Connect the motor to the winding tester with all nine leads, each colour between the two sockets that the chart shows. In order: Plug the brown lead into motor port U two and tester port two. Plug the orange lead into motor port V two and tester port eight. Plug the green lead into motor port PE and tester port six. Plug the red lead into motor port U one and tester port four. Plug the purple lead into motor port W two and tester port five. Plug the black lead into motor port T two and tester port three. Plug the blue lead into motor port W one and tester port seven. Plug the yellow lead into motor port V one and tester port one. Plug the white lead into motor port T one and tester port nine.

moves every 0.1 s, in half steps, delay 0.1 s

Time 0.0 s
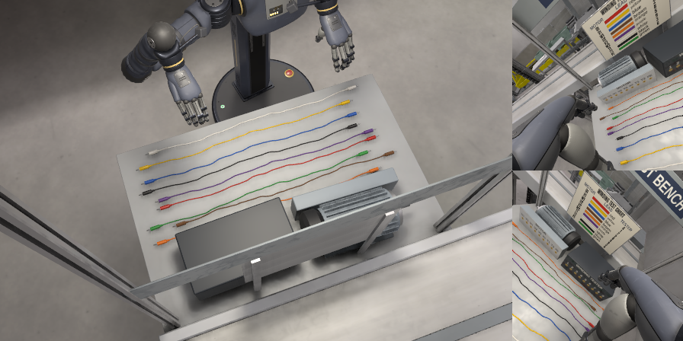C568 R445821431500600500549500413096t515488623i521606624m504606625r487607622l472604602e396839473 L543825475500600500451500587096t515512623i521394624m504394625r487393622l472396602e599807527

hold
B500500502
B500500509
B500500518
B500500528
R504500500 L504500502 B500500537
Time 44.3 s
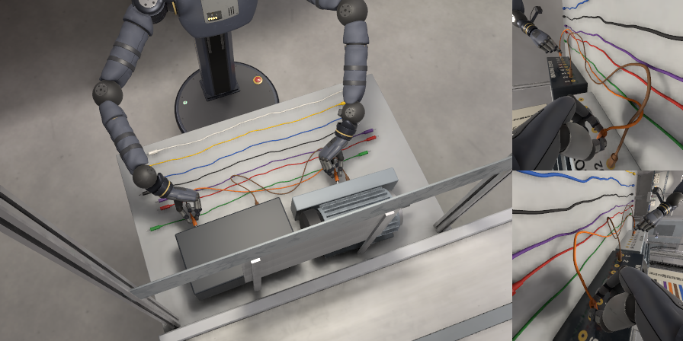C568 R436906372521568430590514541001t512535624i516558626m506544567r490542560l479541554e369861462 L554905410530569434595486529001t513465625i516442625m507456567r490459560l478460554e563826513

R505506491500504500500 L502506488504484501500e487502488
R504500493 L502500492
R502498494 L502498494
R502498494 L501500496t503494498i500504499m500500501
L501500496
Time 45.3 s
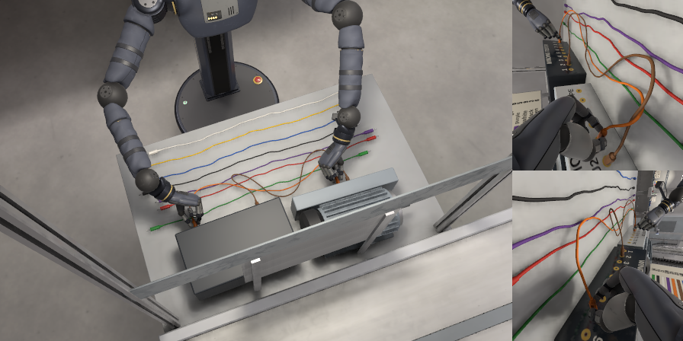C568 R437907369520568430591514539001t513535624i516558626m506544567r490542560l479541554e373862461 L555907406536572441591486539001t514465624i516441626m507456568r490459560l478460554e560827510

R502500494i501491497r500501498l500500498 L501500496i501508497m500500497l500499498
R504500493t500509497m500500497 L504502493m500500497r500499497
R505498491t500510497i501491497m500500498r500501498l500501498 L503500490l500500498
R503500490t501512496i502489496 L503500490t502488497i501509497m500499498
Rt501514496i502487496m500501499r500500498 Lt502486496i502510496
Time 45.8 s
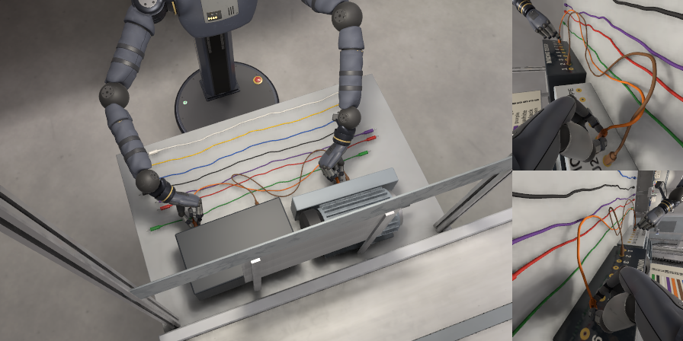C568 R437907368520568430591514539001t513535624i516558625m506544564r490543557l478541552e374862460 L556906406536572441591486539001t514465624i516443625m507456564r490457557l478459552e560829510

R504502495t501516495i502485495 Lt502484495i502512496r499499499l500499499
Rt501517494i502484494 L501502496t502483494i502514495
Rt501519493i503482493m500500499 Lt502482493i502516494
R501502496 Lt502481493i502517493
Rt501514495i502486495 Lt502486495i502513495e505506504
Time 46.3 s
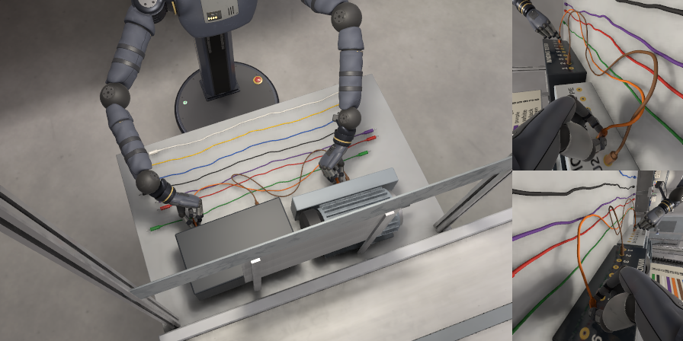C568 R438907367520568430591514539000t513536624i516557625m506545563r490543556l478542551e375862460 L556906405536572441591486539000t514464624i516443625m507455563r490457556l478458551e559830510

Rt500505499i500495499 Lt501495499i501504499
R501502498t500499500i499501500m500500501 L502502501498502499500t500501500i500499500
R499504504499502497500t500498500i500502500 L500506506494508500500t500502500i500498500
R495504509496504492500t500497500i500503500 L498508512487512500500t500502500i500497500
R494504513494506492500 L496508518485516502500i500498500
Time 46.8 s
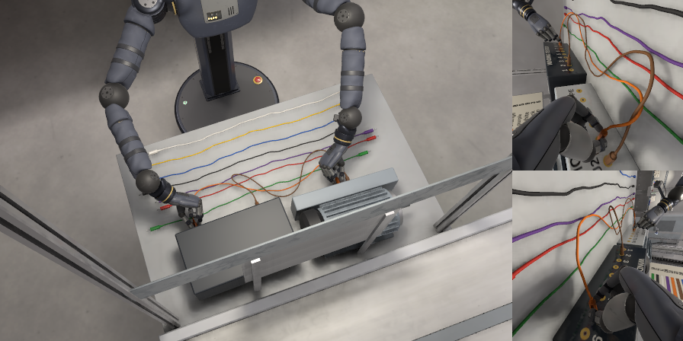C568 R437908368520567429592513538004t513534624i516560626m506545563r490543556l478542551e374862461 L556907406534570437592487536004t513467624i516441625m507455563r490457556l478458551e562831512

R493502515494506492500i500501500e468506515 L496504520485516502500
R493502515497502491500t501500500m500499503r500498502l500499501e473502512 L498502518488510505500i500501500
R492502512501500490500r500498506l500500503e482508511 L498502514493504508500i500501500
R496502507502500492500t502500500m500497505r500500505l500499504e492510506 Le514520515
Rm500498505r500499503l501497504 L499500502t501501500i500499500m500500502r500501502l501502502
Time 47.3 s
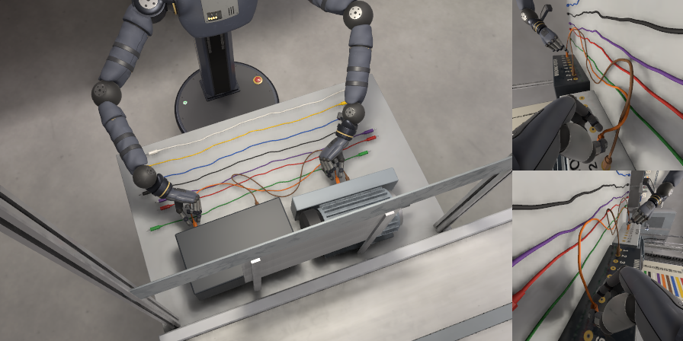C568 R436908371523564427594506535005t513532624i516561626m507544566r490541560l478541553e367864464 L555908409526564428595494529005t513467624i516440625m507455563r490457556l478458551e570839520

R500498500m500498504r500500502l501498505 Li499499500m500503504r501503504l500501502
Rm500500502r500500502 L500498500499500502500m500503505l501503504
Rm500500502r500500502 Lt501500500m500500503r500503504l501501505
Rr500500502l500500502 Lm500500503r500500506l501501503
Rm500500502r500500502 Lm499498505r500500505l500500502
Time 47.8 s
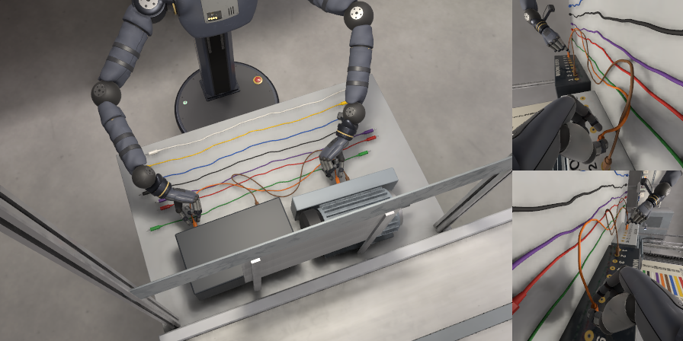C568 R436908371524564427594505535004t515532624i516561626m507542571r490541563l479539558e366865465 L555908409525564428596495529005t515468625i515439625m507457568r490460561l479461556e571841521

Rm500501502r500500502 Ll500500502
Rt500505500i500494500m500502502 Lt500494500i500504500m500499505r500500502l500500503
R501500503r500499501
Rt500505500i501493500 L500502500i500505500
R503502499t500505500i501493499 L499502497t500500499i501505500
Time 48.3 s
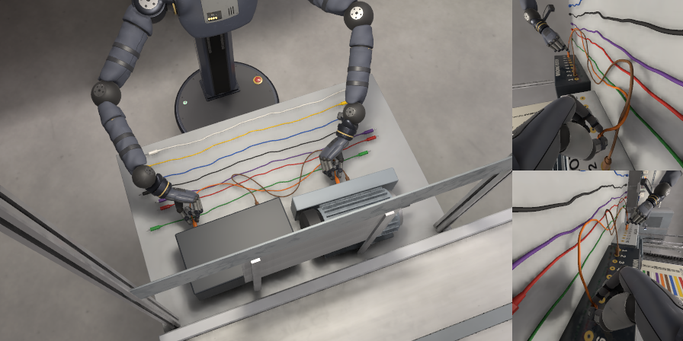C568 R436908371524564427594505535000t515536624i516557626m507544574r490540566l478539560e366865465 L555908409525564428596495529000t515464625i516442625m507456574r490460566l478461559e571841521

R504500495t501505499i501493498 L500500494t500501500i501505500
R503498490t501511496i502488495m500500497r500501498l501500498 L503498490t500497499i500502499
R503498484t501519492i503482492r500500497 L506498487t501488497i501506497m500500498r500500498l501500499
R506500481t502523491i505477490m500500497l501500497 L507500483t501481493i502512494m500500497r500500497l501500497
R509500480i504477490m500500497r500500497l501500497 L508500482t500486495i502511496
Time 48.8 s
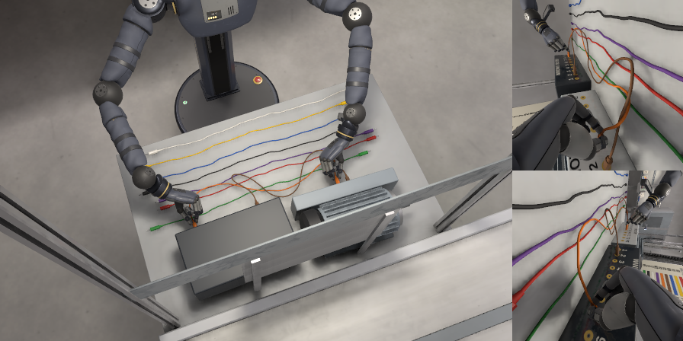C568 R436908371524564427593505535000t516537624i516554625m507544571r490540564l479539558e368865464 L555908409525564428596495529000t516463624i516445625m507456574r490460565l479461559e570841520

R507500477m500500497r500500497 L509500480t499488496m500500497r500500497
R505502477m500500497r500500497l500500498 L509502478t500487496i502513496m500500497r500500497l500500498
R505502478t501523491m500500497r500500497l500500498 L509502480t499489497i501511496m500500497l500500498
R505504478 L506502481t500487496i502512495m500500497r500499498
R505504478m500500497r499501497l500501498 L508502482i502513495m500500497l500499498
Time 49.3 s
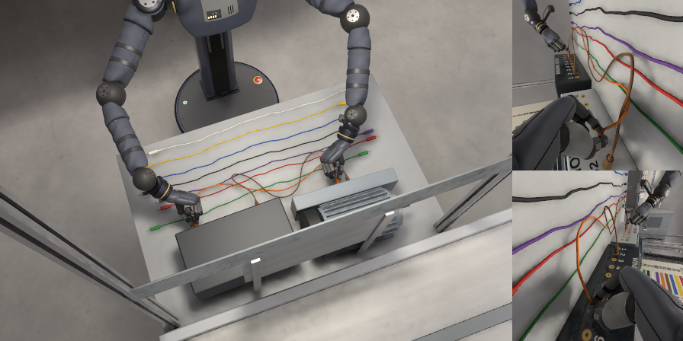C568 R437907369524565428593505535000t518537625i518553626m507544567r491540559l479539554e371865463 L555907407525564428596495528000t517462624i516445625m507456569r491460561l479460555e569842518

Lt499492497i501507498l500499499
Li500506498m499500500
Rm500501498r500501499l500501499 Lm500500502r499500501l500500501
R504504480t500522491i503478490 L507502485t498492498
R501504490t499515495i501486494m500500502r500500501l500500501 L504502495t498496499i500502499m500500502r500500502l500500502
R500502500t498502498i499500498m500500506r500499504l500499503 L499500504t498502500i499496500m500500502r500500504l501502503
R498496508t498494500i499509500m500498507r500499507l501498506 L496494511t498506500i499493500m500500502r500501505
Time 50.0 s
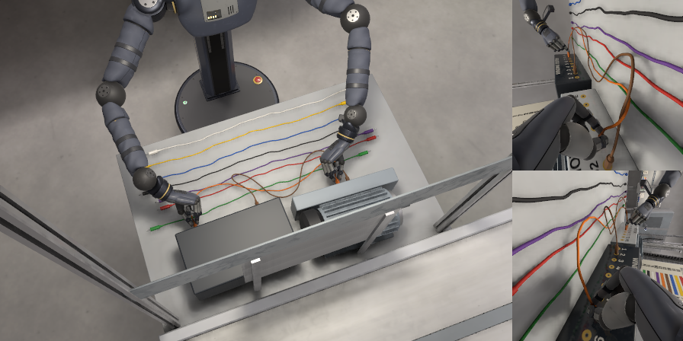C568 R437907370524565427593505535000t517537625i516553626m507545564r490541557l478541552e370865463 L555907407525564428596495529000t517463624i516445625m507456569r490459561l478460555e569842518

R496486513t499494500i499510500m500500503 L495486517t499506500i499493500m500500502r500501503l500501503
R493468521t499494500i499509500m500499504r500500504l500500504 L495470522m500500502r500500502l500500502
R491462522t499497500i499503500r500500502l500500502 L493460521m500500502
R494474513t500499500m500499503r500500502 L496474513m500500502
R497494503i500499500m499500502 L497494503
